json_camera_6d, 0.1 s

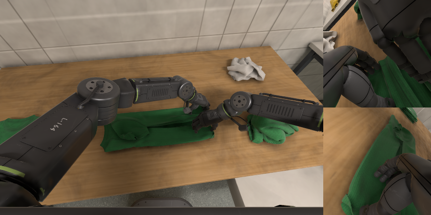R 179 95 658, 0 57 82, -100 5 -4, 54, tips 13 6 105, 18 73 105, 3 73 105, -11 73 102, -23 75 92. L 165 19 713, 0 57 82, -98 17 -12, 54, tips 12 -6 104, 18 -73 105, 3 -73 105, -11 -73 102, -23 -75 92. Base. Head 0 55. Camera 1423, 0 -57 -82
{"right": {"position": [0.179, 0.095, 0.658], "rotation": [0.065, 0.821, -0.568, -0.998, 0.053, -0.037], "gripper": 0.054, "thumb": [0.013, 0.006, 0.105], "index": [0.018, 0.073, 0.105], "middle": [0.003, 0.073, 0.105], "ring": [-0.011, 0.073, 0.102], "little": [-0.023, 0.075, 0.092]}, "left": {"position": [0.165, 0.019, 0.713], "rotation": [0.208, 0.802, -0.560, -0.978, 0.170, -0.120], "gripper": 0.054, "thumb": [0.012, -0.006, 0.104], "index": [0.018, -0.073, 0.105], "middle": [0.003, -0.073, 0.105], "ring": [-0.011, -0.073, 0.102], "little": [-0.023, -0.075, 0.092]}, "base": [0.000, 0.000, 0.000], "head": [-0.001, 0.960]}

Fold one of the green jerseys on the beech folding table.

{"right": {"position": [0.179, 0.097, 0.661], "rotation": [0.063, 0.821, -0.568, -0.998, 0.051, -0.037], "gripper": 0.055, "thumb": [0.013, 0.006, 0.105], "index": [0.018, 0.072, 0.105], "middle": [0.003, 0.072, 0.105], "ring": [-0.010, 0.073, 0.102], "little": [-0.023, 0.075, 0.092]}, "left": {"position": [0.165, 0.022, 0.716], "rotation": [0.207, 0.802, -0.560, -0.978, 0.169, -0.119], "gripper": 0.054, "thumb": [0.012, -0.006, 0.104], "index": [0.018, -0.073, 0.105], "middle": [0.003, -0.073, 0.105], "ring": [-0.011, -0.073, 0.102], "little": [-0.023, -0.075, 0.092]}, "base": [0.000, 0.000, 0.000], "head": [-0.001, 0.961]}
